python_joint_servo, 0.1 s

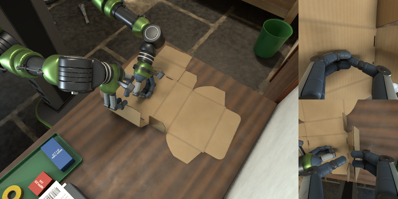R joints -2 7 106 47 -95 99, 544 -107 143, 24 12 -96, 3 -99 -12, 10, tips 0 -13 129, 12 14 130, -12 15 128. L joints -10 7 78 62 -72 76, 545 3 8, 26 -36 -90, -10 -93 35, 0, tips 0 7 127, 12 -3 130, -12 -1 125. Torso joints 653. Base. Camera 799 -376 745, -27 44 -86, 85 53 1
right.servo_j([-0.039, 0.127, 1.852, 0.817, -1.658, 1.720])
right.gripper.move(0.010)
right.move_thumb(0.000, -0.013, 0.129)
right.move_index(0.012, 0.014, 0.130)
right.move_middle(-0.012, 0.015, 0.128)
left.servo_j([-0.171, 0.124, 1.369, 1.086, -1.253, 1.335])
left.gripper.move(0.000)
left.move_thumb(0.000, 0.007, 0.127)
left.move_index(0.012, -0.003, 0.130)
left.move_middle(-0.012, -0.001, 0.125)
torso.move(0.653)
base.move(0.000, 0.000, 0.000)

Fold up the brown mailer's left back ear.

right.servo_j([0.013, 0.118, 1.870, 0.913, -1.669, 1.677])
right.move_index(0.012, 0.013, 0.131)
right.move_middle(-0.012, 0.015, 0.130)
left.servo_j([-0.168, 0.123, 1.348, 1.112, -1.248, 1.307])
left.move_middle(-0.012, -0.007, 0.131)
torso.move(0.652)
